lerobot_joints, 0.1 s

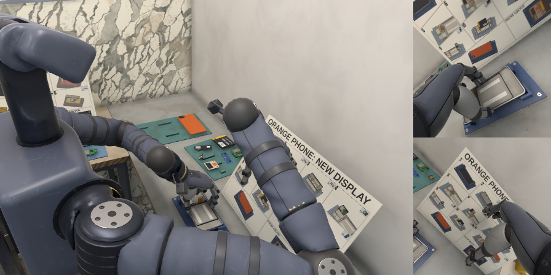R joints 81 50 -57 127 -115 103 -114, 474 -181 238, 0 0 -100, 100 0 0, 96, tips 15 -12 123, 21 106 124, 4 106 125, -13 107 122, -28 104 102. L joints 57 17 -79 125 25 -102 77, 402 -32 46, 1 -1 -100, -97 24 -2, 56, tips 14 -11 124, 23 -82 125, 6 -81 125, -10 -41 66, -21 -39 60. Torso joints 643. Base. Camera -48 -591 749, 54 65 -54, 78 -63 2
{"right_j1.pos": 81.4, "right_j2.pos": 49.9, "right_j3.pos": -56.9, "right_j4.pos": 127.0, "right_j5.pos": -115.0, "right_j6.pos": 102.5, "right_j7.pos": -114.0, "right_grip.pos": 100, "right_thumb_x.pos": 14.9, "right_thumb_y.pos": -12.0, "right_thumb_z.pos": 123.1, "right_index_x.pos": 21.1, "right_index_y.pos": 105.6, "right_index_z.pos": 124.2, "right_middle_x.pos": 3.9, "right_middle_y.pos": 106.3, "right_middle_z.pos": 125.3, "right_ring_x.pos": -12.6, "right_ring_y.pos": 106.7, "right_ring_z.pos": 121.6, "right_little_x.pos": -28.2, "right_little_y.pos": 104.4, "right_little_z.pos": 102.2, "left_j1.pos": 57.0, "left_j2.pos": 17.4, "left_j3.pos": -78.7, "left_j4.pos": 125.5, "left_j5.pos": 25.1, "left_j6.pos": -101.8, "left_j7.pos": 76.6, "left_grip.pos": 58, "left_thumb_x.pos": 14.5, "left_thumb_y.pos": -11.2, "left_thumb_z.pos": 124.4, "left_index_x.pos": 23.4, "left_index_y.pos": -82.5, "left_index_z.pos": 125.2, "left_middle_x.pos": 6.3, "left_middle_y.pos": -81.5, "left_middle_z.pos": 124.8, "left_ring_x.pos": -10.0, "left_ring_y.pos": -40.6, "left_ring_z.pos": 65.9, "left_little_x.pos": -21.3, "left_little_y.pos": -39.4, "left_little_z.pos": 59.7, "t1.pos": 643.0, "forward.pos": 0.0, "left.pos": 0.0, "turn_left.pos": 0.0}

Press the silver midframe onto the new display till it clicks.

{"right_j1.pos": 81.4, "right_j2.pos": 49.8, "right_j3.pos": -57.0, "right_j4.pos": 126.6, "right_j5.pos": -115.0, "right_j6.pos": 102.4, "right_j7.pos": -114.3, "right_grip.pos": 100, "right_thumb_x.pos": 14.9, "right_thumb_y.pos": -12.0, "right_thumb_z.pos": 123.1, "right_index_x.pos": 21.1, "right_index_y.pos": 105.6, "right_index_z.pos": 124.3, "right_middle_x.pos": 3.9, "right_middle_y.pos": 106.3, "right_middle_z.pos": 125.3, "right_ring_x.pos": -12.6, "right_ring_y.pos": 106.7, "right_ring_z.pos": 121.6, "right_little_x.pos": -28.2, "right_little_y.pos": 104.3, "right_little_z.pos": 102.2, "left_j1.pos": 56.5, "left_j2.pos": 17.6, "left_j3.pos": -79.3, "left_j4.pos": 124.7, "left_j5.pos": 25.0, "left_j6.pos": -101.0, "left_j7.pos": 76.4, "left_grip.pos": 59, "left_thumb_x.pos": 15.5, "left_thumb_y.pos": -11.5, "left_thumb_z.pos": 124.3, "left_index_x.pos": 24.4, "left_index_y.pos": -82.4, "left_index_z.pos": 125.2, "left_middle_x.pos": 6.2, "left_middle_y.pos": -83.4, "left_middle_z.pos": 125.7, "left_ring_x.pos": -10.0, "left_ring_y.pos": -40.6, "left_ring_z.pos": 66.0, "left_little_x.pos": -20.9, "left_little_y.pos": -39.3, "left_little_z.pos": 58.9, "t1.pos": 642.0, "forward.pos": 0.1, "left.pos": 0.0, "turn_left.pos": 0.0}
